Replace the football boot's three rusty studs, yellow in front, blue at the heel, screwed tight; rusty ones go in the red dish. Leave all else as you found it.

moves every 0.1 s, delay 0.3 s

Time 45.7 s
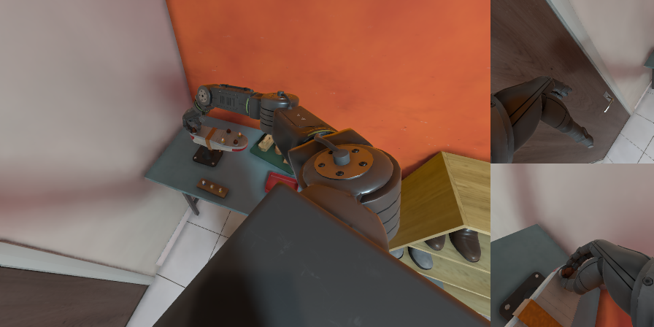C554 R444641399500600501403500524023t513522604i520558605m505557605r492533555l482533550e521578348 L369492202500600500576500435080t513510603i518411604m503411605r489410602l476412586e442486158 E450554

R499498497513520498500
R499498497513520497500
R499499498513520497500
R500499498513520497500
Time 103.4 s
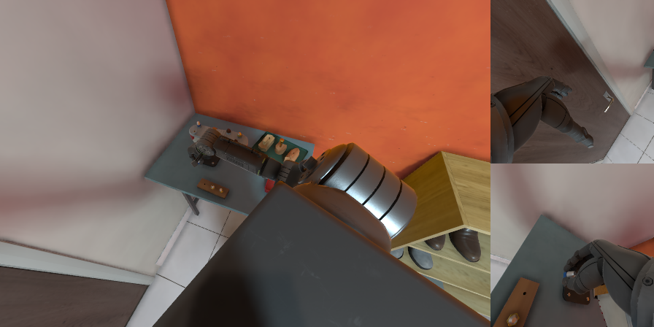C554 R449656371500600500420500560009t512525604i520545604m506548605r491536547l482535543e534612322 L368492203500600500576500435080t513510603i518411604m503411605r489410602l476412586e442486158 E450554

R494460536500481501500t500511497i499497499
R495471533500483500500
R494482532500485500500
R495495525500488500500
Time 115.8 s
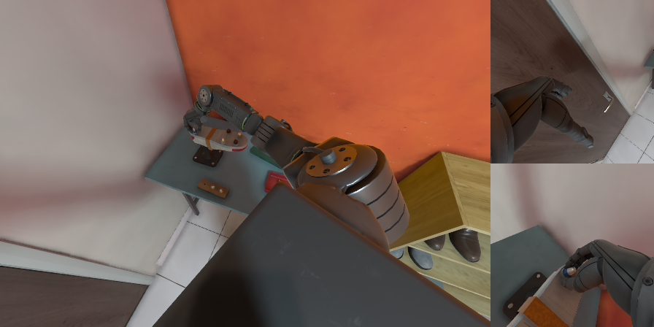C554 R445641400500600500403500522020t513523605i520556606m505556605r492534555l482533550e518592341 L368492203500600500576500435080t513510603i518411604m503411605r489410602l476412586e442486158 E450554

hold
hold
R500499499
hold
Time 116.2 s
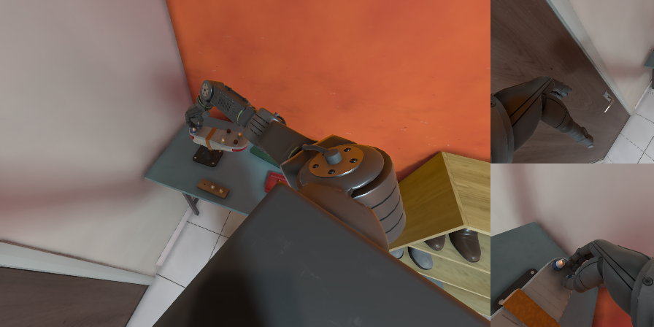C554 R446641404499600500403500523019t513523605i520555606m505556605r492534555l482533550e512587342 L369492202500600500576500435080t513510603i518411604m503411605r489410602l476412586e442486157 E450554

hold
hold
R500499499t500498500i500502500m500502500
R499500498
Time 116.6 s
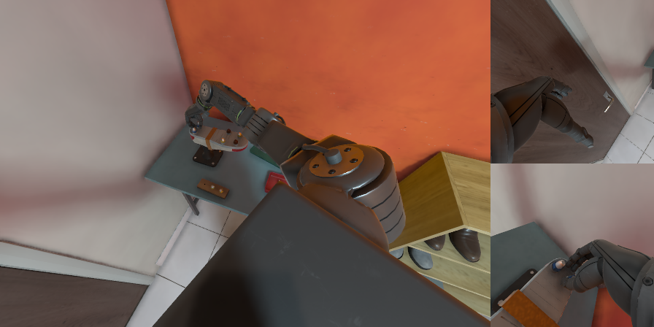C554 R446641404500600500403500523019t513523605i520555606m505556605r492534555l482533550e512587342 L369492202500600500576500435080t513510603i518411604m503411605r489410602l476412586e442486158 E450554

R498500494i500502500
R498500490
R497500485
R497499483501501500500
R499499486506504501500
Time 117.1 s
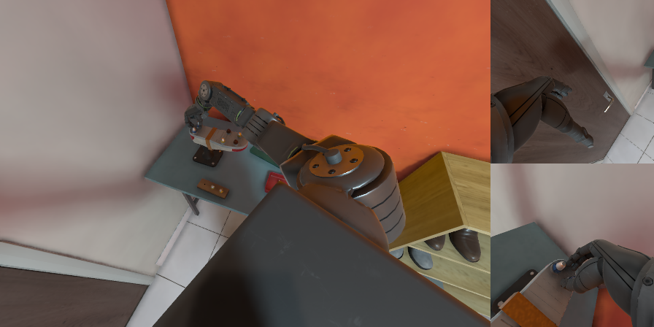C554 R445641404500600500403500523023t513521605i520557606m505558605r492534555l482533550e512587342 L369492202500600500576500435080t513510603i518411604m503411605r489410602l476412586e442486158 E450554

R500498490512507502500
R502498494517510502500
R501498495519512503500
R501499496519512503500
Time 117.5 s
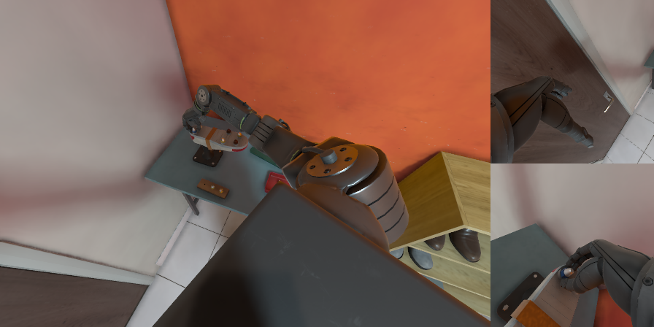C554 R444641399500600503403499525023t513521605i520557606m505558605r492534555l482533550e516592340 L369492202500600500576500435080t513510603i518411604m503411605r489410602l476412586e442486158 E450554

R501500496519512503500
R501501497520512503500
R501501497520512503500
R500502497520512503500
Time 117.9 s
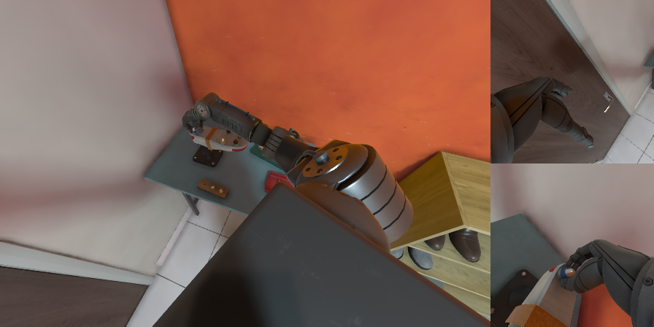C554 R444640399499597524407490536023t513521605i520557606m505558605r492534555l482533550e525598337 L369492203500600500576500435080t513510603i518411604m503411605r489410602l476412586e442486158 E450554

R501502497519511503500
R501502498514508502500
R501501499508505501500
hold
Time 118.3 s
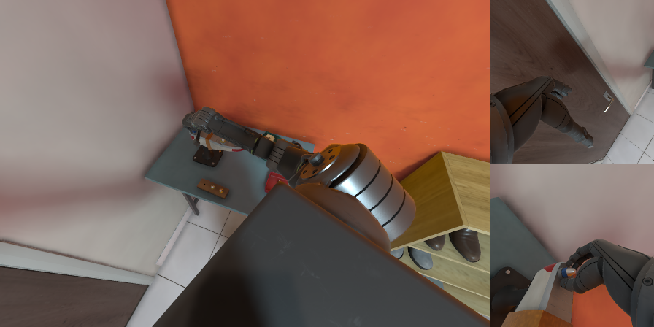C554 R444641399501590544413478545023t513521605i520557606m505558605r492534555l482533550e528604332 L369492203500600500576500435080t513510603i518411604m503411605r489410602l476412586e442486158 E450554

hold
hold
Rt500504500i500496500m500497500
Rt500506500i500494500m500495500
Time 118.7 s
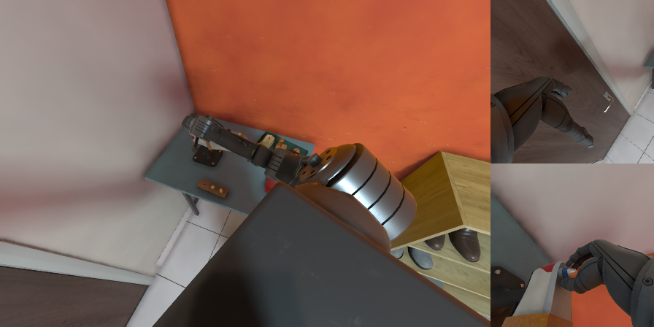C554 R444641399502585553416473548023t512522605i520557606m505558605r492534555l482533550e527609327 L368492203500600500576500435080t513510603i518411604m503411605r489410602l476412586e442486158 E450554

Ri500494500m500495500
Rt501501500i500494500m500495500
Ri500494500m500495500
Ri500499499m500495500
Rm500495500
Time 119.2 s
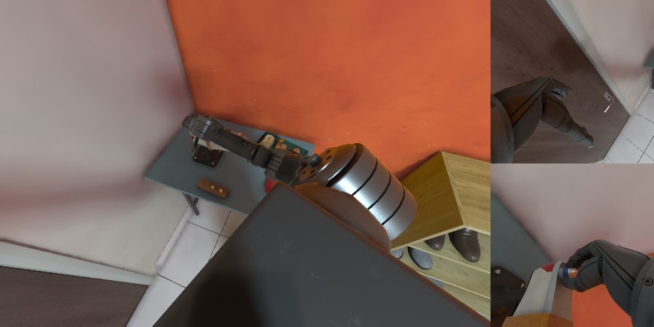C554 R444641399502585553416473548016t512524605i520552606m505554605r492534555l482533550e527609327 L368492203500600500576500435080t513510603i518411604m503411605r489410602l476412586e442486158 E450554

Rm500495500
Rt501510497i499494498m500497498
Rt503527489i498486495m499489493r500500498l501500498
Rt506540478i496479491m499482488
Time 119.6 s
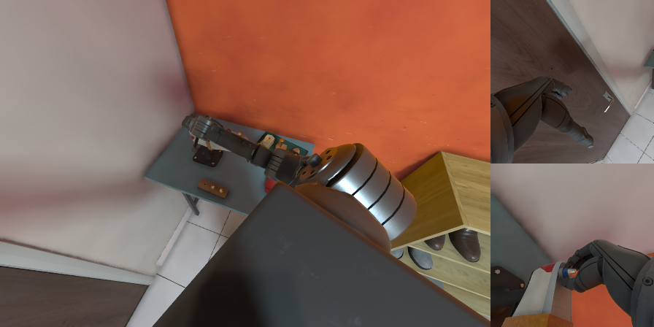C554 R444641399502585553416473548014t512523605i520551606m505548606r492534555l482533550e527609327 L368492203500600500576500435080t513510603i518411604m503411605r489410602l476412586e442486158 E450554

Rt508540475i496477489m499480487r500500497
R500500499500501500500i494477488m500486492l500500498
R499500498500507500500t509537476i493474486m500492496r500500498
R498499498500514500500i493472485r500500498l500500498
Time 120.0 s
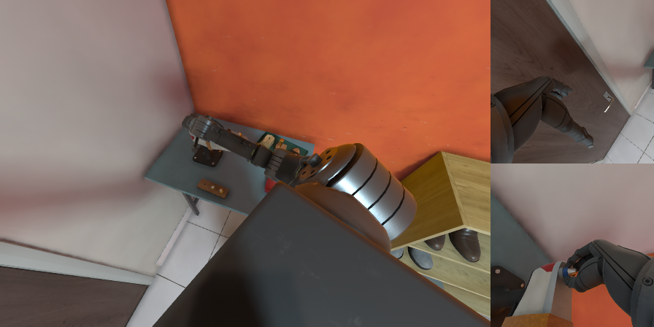C554 R444641399502585553416473548004t510529603i521549605m504543603r492534554l482533549e527609327 L368492203500600500576500435080t513510603i518411604m503411605r489410602l476412586e442486158 E450554

R498500498500520500500r500500498l501500498
R498500499500523500500
R498500499500524500500t510537475m500493496r500500498l500501498
R498500499500524499500
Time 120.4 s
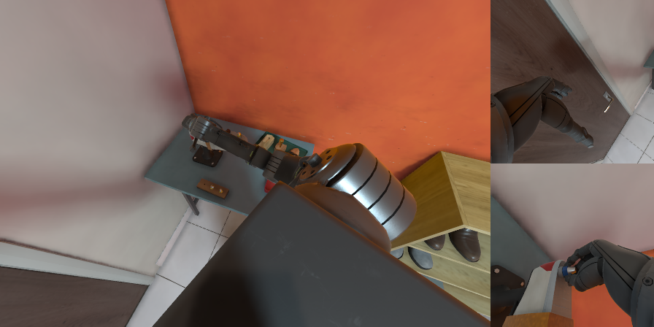C554 R444641399505585552419473553000t510532603i521550605m504539601r492534552l482533547e525610326 L368492203500600500576500435080t513510603i518411604m503411605r489410602l476412586e442486158 E450554

R498500499500524499500
R498500499501524499500t511537475i493472484r500501498l500501498
R498500499501524500500
R498500499501523500500m500494497
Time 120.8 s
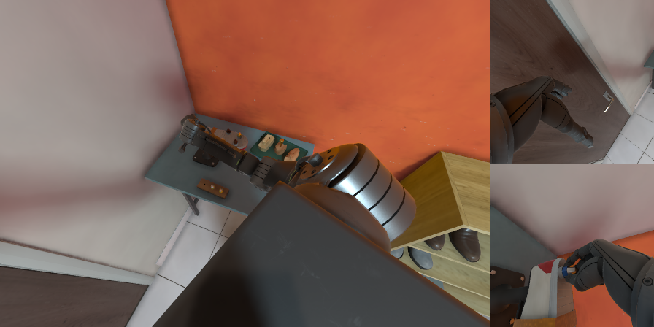C554 R444641399518585549435473571000t509532603i522549605m504539601r492534549l482534545e515612321 L368492203500600500576500435080t513510603i518411604m503411605r489410602l476412586e442486158 E450554

R498500499500517500500
Rt512537475i493471483r499501499
hold
hold
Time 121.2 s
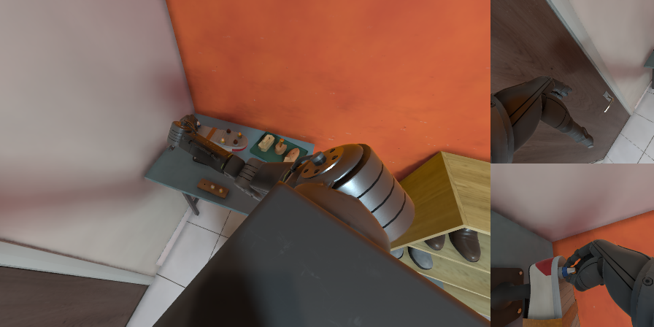C554 R444641399530585543456472585000t508532603i521550606m504539601r492535547l482535543e505610319 L368492203500600500576500435080t513510603i518411604m503411605r489410602l476412586e442486158 E450554

hold
Rt514537475i493471483r500501500
hold
Ri493470482
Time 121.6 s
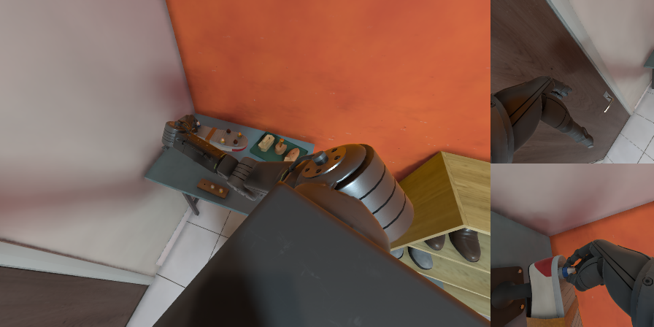C554 R444641399534585541463472589000t508532603i521549605m504540602r491536547l482535543e501609318 L368492203500600500576500435080t513510603i518411604m503411605r489410602l476412586e442486158 E450554

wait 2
R500500499500502500500t508521491i496483493m500497499
Rt500501500i500499500m500499500
Rt500499500i499501500m500501500
Rt500499500i498503501m500502500
Rt501499500i499503500m500503500
Rt501498499i499503499m500503500
Rt503491500i499508499m500514502r500499503l500499503
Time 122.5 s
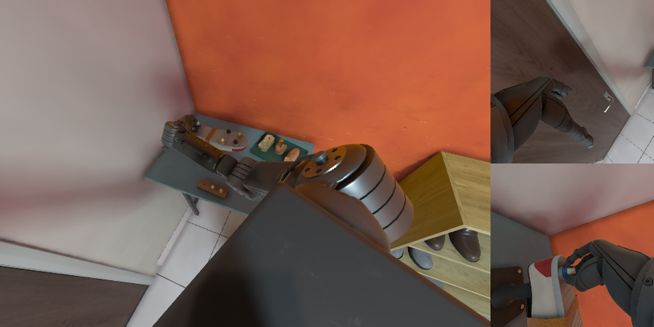C554 R444641399534585540464472589003t507530603i523551606m503540602r491536547l482535543e501608318 L368492203500600500576500435080t513510603i518411604m503411605r489410602l476412586e442486158 E450554

Rt504491501i499508499m500518502
R499499500t504493502i498506500m502519503r500498506l500498505
Ri498500500m502508501r500500503
Rm502501501r500500503l500500502
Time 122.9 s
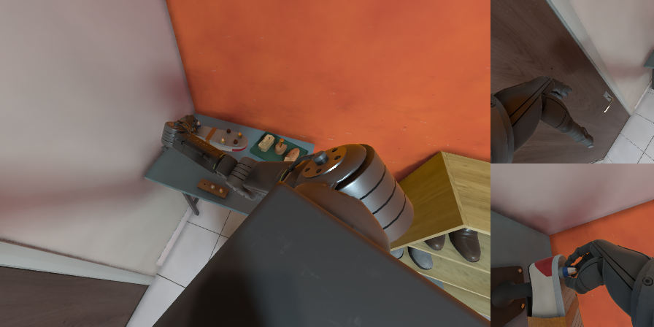C554 R444641399535585540464472589014t509525603i522556605m503548603r491535548l482534544e501608318 L368492203500600500576500435080t513510603i518411604m503411605r489410602l476412586e442486158 E450554

Rt502500500m501497500r500500502l501500501
Rl501500501
Rr500500502l501500502
hold
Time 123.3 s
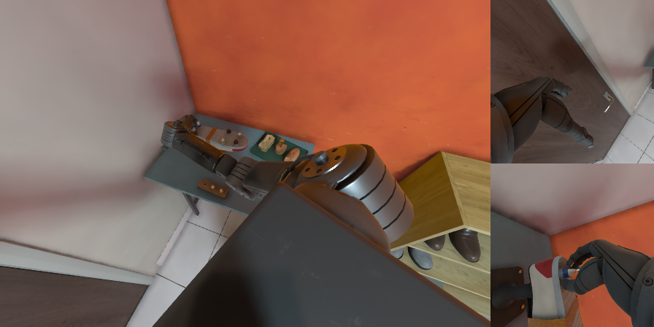C554 R444641399535585540464472589025t511521604i520558605m505560605r491535553l481533548e501608318 L369492202500600500576500435080t513510603i518411604m503411605r489410602l476412586e442486158 E450554

Rr500500501l500500501
Rt502500500r500499501
R502500500500501500500
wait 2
R501500500t501500501
hold
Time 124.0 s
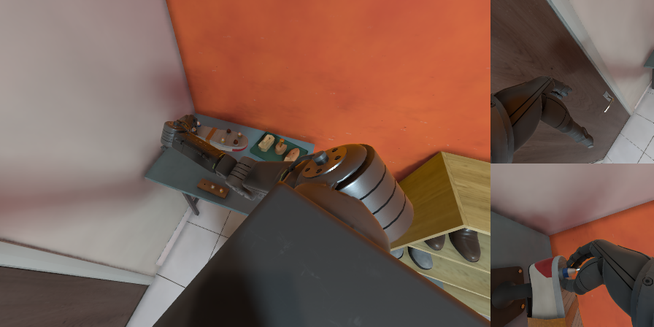C554 R444641399535585540465472589024t513521604i520558605m506558605r492534556l482533550e501608318 L369492203500600500576500435080t513510603i518411604m503411605r489410602l476412586e442486158 E450554

Rt501499501
R502500500500495500500
R502500500500488500500
R503499500500481500500
R503499500500477500500
R504499500500475500500
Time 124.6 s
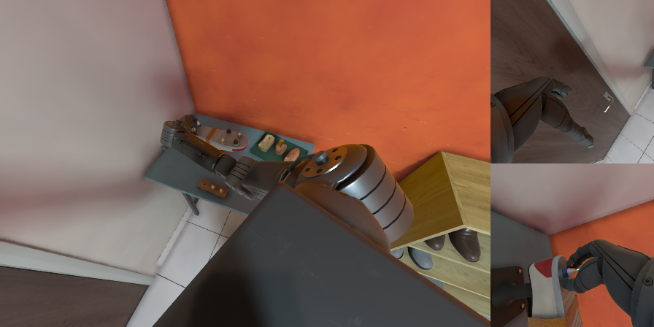C554 R444641399535585540464473589024t513522605i520558605m506558605r492534556l482533550e501608318 L369492203500600500576500435080t513510603i518411604m503411605r489410602l476412586e442486158 E450554

R504498500500474500500e537504511
R503498500500474501500t500499499
R503498500500474501500
R503499500500475501500t499500499
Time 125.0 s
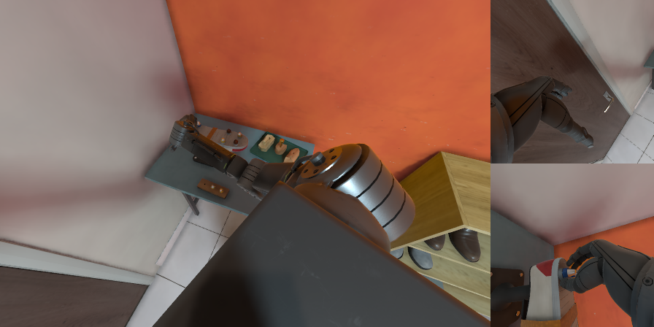C554 R444641399525585547445473579024t513521605i520558605m506558605r492534556l482533550e510611319 L369492203500600500576500435080t513510603i518411604m503411605r489410602l476412586e442486158 E450554

R503499500500475500500t499500500
R503500500500475500500
R503500500500474500500
R502500500500474501500
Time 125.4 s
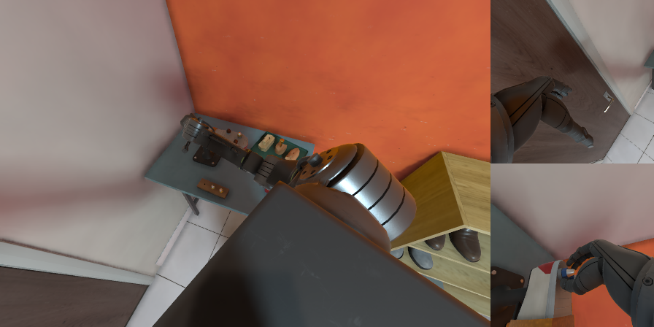C554 R444640399511585552425473560025t513521604i520558605m506558605r492534556l482533550e521611323 L369492203500600500576500435080t513510603i518411604m503411605r489410602l476412586e442486158 E450554

R502500501499474501500
R503500501499474501500
R503501501499474500500
R504501502500479500500
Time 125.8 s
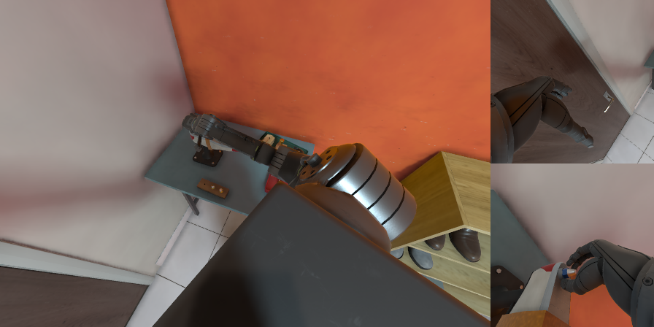C554 R444641399496585553411473536025t513521604i520558605m506558605r492534556l482533550e531606329 L369492203500600500576500435080t513510603i518411604m503411605r489410602l476412586e442486158 E450554

hold
hold
hold
hold
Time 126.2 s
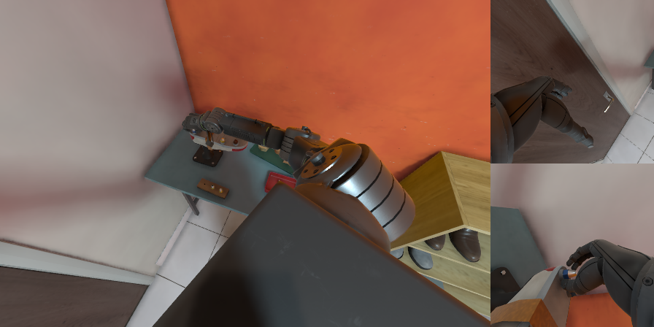C554 R443641399482585550404473510024t512521604i520558605m506558605r492534556l482533550e537596339 L368492203500600500576500435080t513510603i518411604m503411605r489410602l476412586e442486158 E450554

hold
Rt501503500i500496500m500495500
hold
Rt501504500i500496500
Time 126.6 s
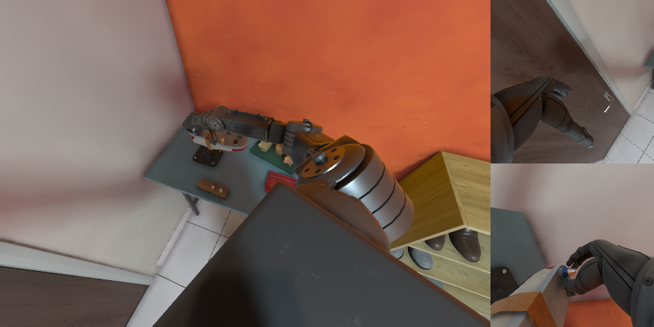C554 R444641399479585549404473506023t512522604i520558605m506558605r492534556l482533550e537593340 L368492203500600500576500435080t513510603i518411604m503411605r489410602l476412586e442486158 E450554

Ri500496500m500495500
Rt501498500i500496500m500495500
Ri500496500
Ri500501500m500495500
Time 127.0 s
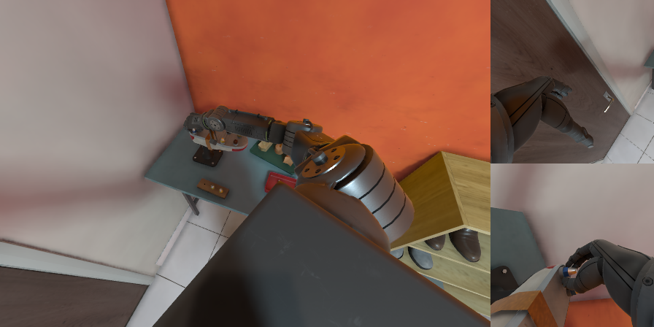C554 R444641399479585549404473506016t512525604i520554605m506553605r492534556l482533550e537593340 L368492203500600500576500435080t513510603i518411604m503411605r489410602l476412586e442486158 E450554

Rm500495500
Rt501507499i499495499m499497499
Rt503527490i498485495m499489493r500500498l500500498
Rt506541477i496477490m498481487l501500498
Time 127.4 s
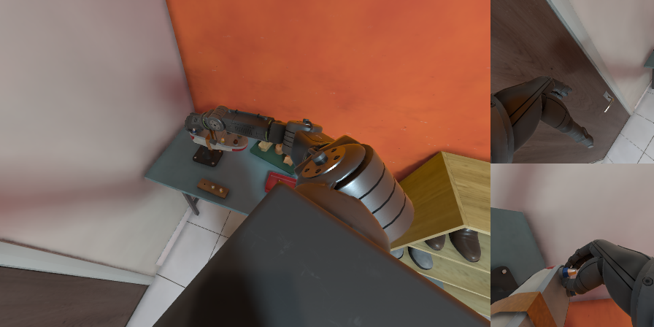C554 R444641399479585549404473506014t512523604i520552605m506548606r492534556l482533550e538593340 L368492203500600500576500435080t513510603i518411604m503411605r489410602l476412586e442486158 E450554

Rt507538478r500500497
R500499497499503500500t509536476i495476487l501501498
R499499496500510500500t511535475i492474485m499491494r500500498
R499500496500517500500t511537474i491471484m499485490r500500498l500500498
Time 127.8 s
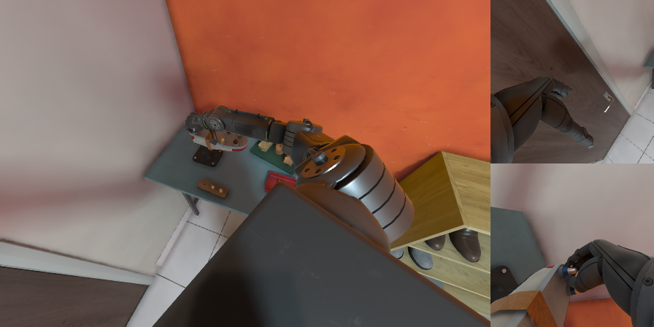C554 R444641400479585549404473506001t509532602i522550605m505540601r492534554l482533548e537593340 L369492203500600500576500435080t513510603i518411604m503411605r489410602l476412586e442486158 E450554

R498499496500522500500t512537474i493469483r500500498l500500498
R499499495500523500500i493470484r500500498
R499499495500524500500t512538473m499485490r500500498l500500498
R499500495501524500500t512539473i493471484m499484490r500500498
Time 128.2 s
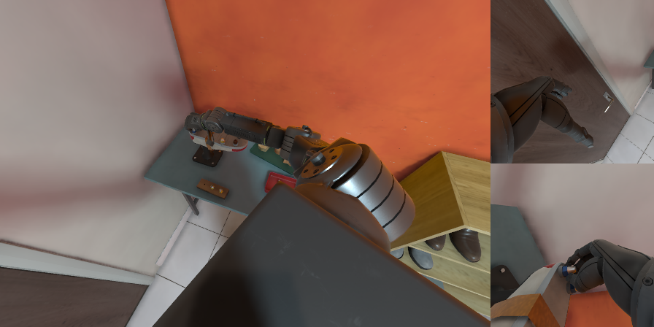C554 R444641399484585550405473516000t509533602i521549605m505538601r492534552l482534546e536597337 L369492203500600500576500435080t513510603i518411604m503411605r489410602l476412586e442486157 E450554

R499500495501524500500t510539472r500501498l500501498
R499500495500520500500t510539471i493473485m498484488
R499500494500513499500t510539471i492472485m498483488r500501499
Rr500501499
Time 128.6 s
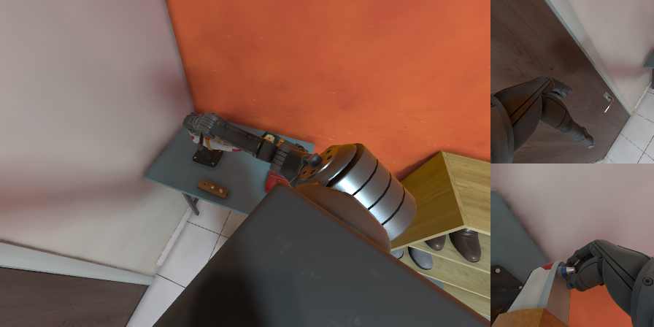C554 R444641400497585553413472540000t510534602i521548606m504537602r492533549l482533544e531606330 L369492202500600500576500435080t513510603i518411604m503411605r489410602l476412586e442486157 E450554

R498500494
R498501494500501500500t510539471i491470484m498482487
hold
R498501494
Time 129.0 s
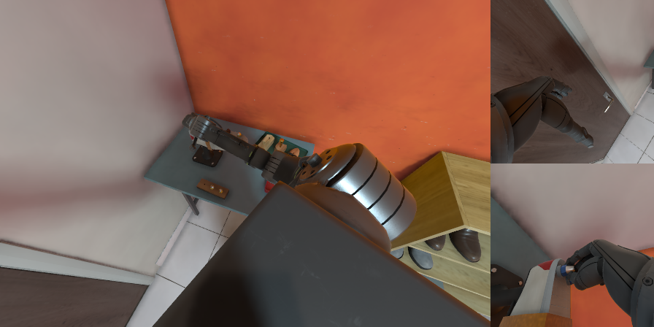C554 R445641400505585553419473552000t511536602i522549607m505537602r492535548l482535543e525610325 L369492203500600500576500435080t513510603i518411604m503411605r489410602l476412586e442486157 E450554

Rt510540469i490469483m497482486r500501499
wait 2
Rt509537474i491472486m498485489r499500500
Rt505520489i495486493m500498496r499500503l501499503
Rt502495500i498504499m501515502r500498507l501498506
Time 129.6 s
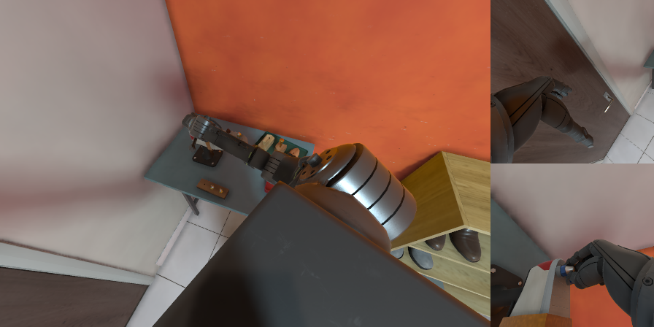C554 R445641400505585553420472553000t511535602i522548607m505536602r492536547l482535543e524610325 L369492203500600500576500435080t513510603i518411604m503411605r489410602l476412586e442486157 E450554

Rt502485502i499509499m501521503
Rt503484502i499510498m499517503r500499503
Rt506485502i499509498r500500502l500500502
Rt504491500i499503499r500500502
hold
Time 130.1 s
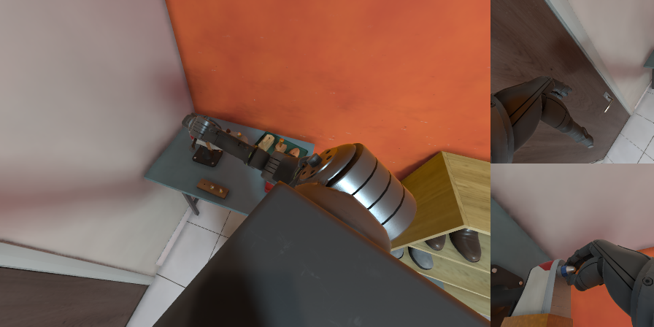C554 R444641399505585553420472553006t508531602i521552606m506548604r492534552l482533548e524610325 L369492203500600500576500435080t513510603i518411604m503411605r489410602l476412586e442486157 E450554

R501496500i500498501
R501489500t503496501
R504482500500501500500t502497501
R508477500500504500500t500502501
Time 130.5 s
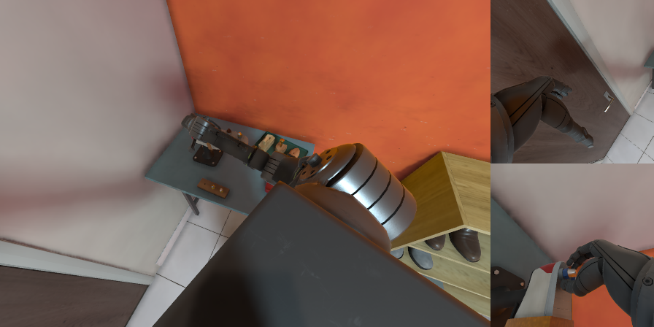C554 R444641399506585553420473553026t512519604i520559605m505558605r492534555l482533550e525610325 L369492203500600500576500435080t513510603i518411604m503411605r489410602l476412586e442486158 E450554

R516477499501508499500t498505500
R524481499502514499500t498505500
R531485498502518498500
R536489499502521498500
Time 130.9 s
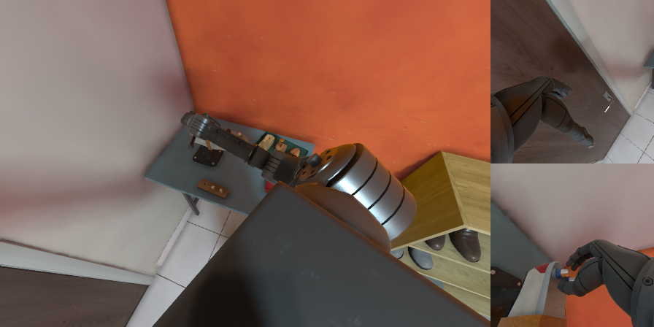C554 R445637399506585552420473554029t515516605i520557606m505558605r492534555l482533550e526609326 L369492203500600500576500435080t513510603i518411604m503411605r489410602l476412586e442486158 E450554

R538492499502522498500
R539495499502523498500e505506492
R538497499502523498500
R538499499502523498500
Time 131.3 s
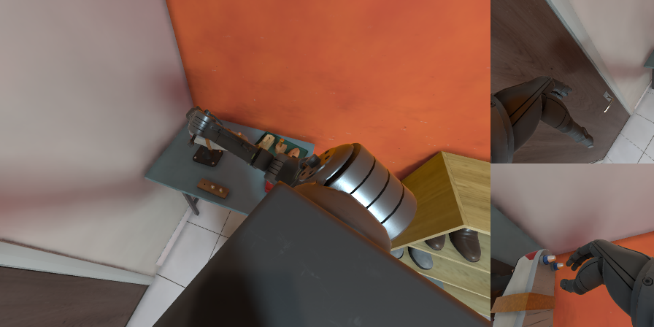C554 R454631399516584552430473566024t513520605i520557606m505558605r492534555l482533550e528611324 L369492203500600500576500435080t513510603i518411604m503411605r489410602l476412586e442486158 E450554

R538502499503523498500e494510484
R538505499503523498500e488514476
R536507499502521498500e482516473
R530507499501518498500e481513475
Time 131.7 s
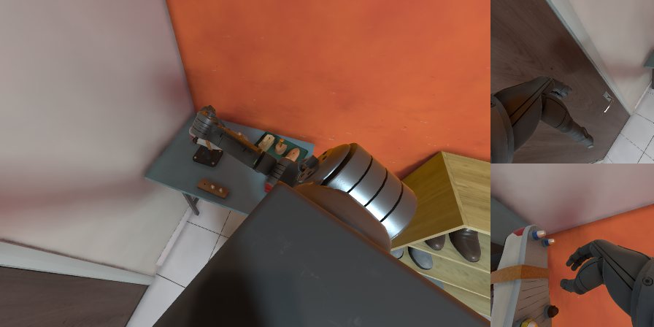C554 R466630399530582548448472581024t513521604i520557606m505558605r492534555l482533550e529613321 L368492203500600500576500435080t513510603i518411604m503411605r489410602l476412586e442486158 E450554

R522506498501513498500e484509481
R513503499
hold
hold
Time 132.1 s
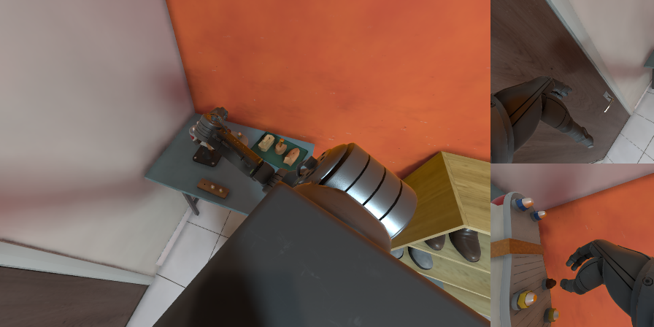C554 R478631398542581541468471590024t513521604i520557606m505558605r492534555l482533550e525618314 L368492203500600500576500435080t513510603i518411604m503411605r489410602l476412586e442486158 E450554

hold
hold
hold
hold
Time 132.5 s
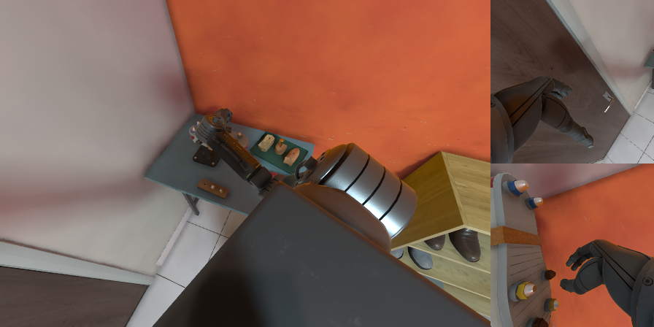C554 R481632398546580539473471592024t513521604i520557606m505558605r492534555l482533550e523619311 L368492203500600500576500435080t513510603i518411604m503411605r489410602l476412586e442486158 E450554

R500506499e494503494
R500513500e490504489
R500518499e491505488
R500518500
R501517499
R501515500
